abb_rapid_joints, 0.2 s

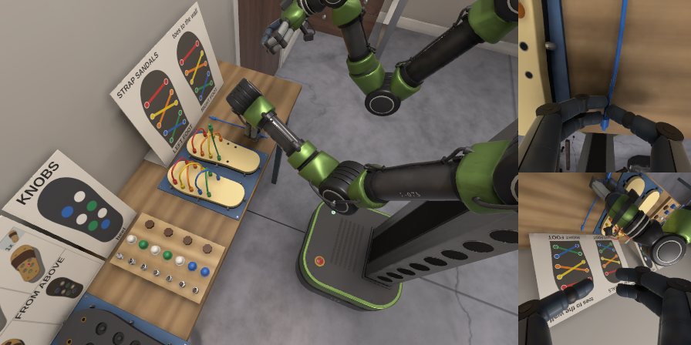R joints 2 14 131 0 -98 -99, 592 -148 1087, 52 62 -59, -53 77 35, 27, tips 0 -22 129, 12 22 130, -12 21 130. L joints -21 24 82 37 -93 116, 558 -32 838, -5 3 -100, -4 -100 -3, 0, tips 0 11 131, 12 -5 132, -12 -9 131. Torso joints 597. Base. Camera 359 503 1586, 16 -46 -87, -93 -37 3
T_ROB_R: MoveAbsJ [1.7,14.5,130.9,-0.1,-98.0,-98.6], vmax, fine, tool0;
T_ROB_R: g_MoveTo 26.7;
T_ROB_R: Set_thumb [0.0,-22.3,129.2];
T_ROB_R: Set_index [11.5,21.6,130.4];
T_ROB_R: Set_middle [-11.5,21.2,130.4];
T_ROB_L: MoveAbsJ [-21.2,23.5,82.0,36.7,-93.0,115.9], vmax, fine, tool0;
T_ROB_L: g_MoveTo 0.5;
T_ROB_L: Set_thumb [0.0,10.6,130.5];
T_ROB_L: Set_index [11.5,-5.1,132.0];
T_ROB_L: Set_middle [-11.5,-8.8,131.5];
Set_torso [596.8];
Set_base [0.0,0.0,0.0];

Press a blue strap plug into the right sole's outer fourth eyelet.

T_ROB_R: g_MoveTo 26.8;
T_ROB_R: Set_thumb [0.0,-22.4,129.1];
T_ROB_R: Set_index [11.5,21.9,130.5];
T_ROB_R: Set_middle [-11.5,21.0,130.1];
T_ROB_L: MoveAbsJ [-21.2,24.3,84.4,36.9,-95.7,117.8], vmax, fine, tool0;
T_ROB_L: g_MoveTo 0.0;
T_ROB_L: Set_thumb [0.0,6.6,127.5];
T_ROB_L: Set_index [11.5,-2.1,129.0];
T_ROB_L: Set_middle [-11.5,-3.8,129.5];
Set_base [-0.1,-0.1,0.0];
